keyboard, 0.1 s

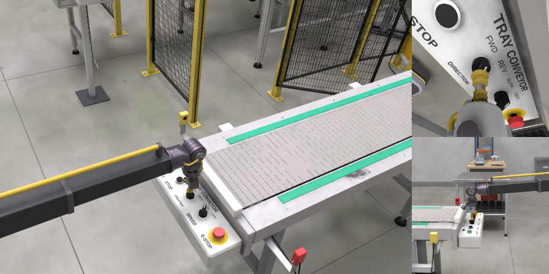R 33 1112 984, 0 100 0, 96 0 27, 40. Camera 1885, 5 66 75, 100 -8 0

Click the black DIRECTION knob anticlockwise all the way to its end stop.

> a4 r21 s6
